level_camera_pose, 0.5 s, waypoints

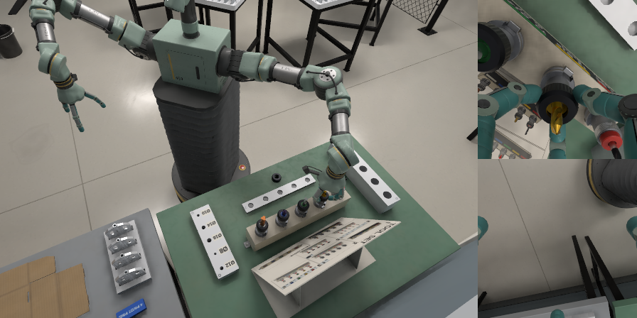R -624 806 819, 0 100 0, 95 0 -32, 142, tips 0 -82 147, 71 41 147, -71 41 147. L 319 904 503, 0 100 0, -12 0 99, 35, tips 0 26 146, 23 -13 146, -22 -12 146. Base. Camera 1044, 1 80 59, 100 -1 0
R344702455500600500595500468142t500500500i500500500m500500500 L580726376500600500488500599035t500500500i500500500m500500500 B500500500

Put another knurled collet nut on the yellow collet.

L580726376500600500557500582020t500493497i491506496m509505497
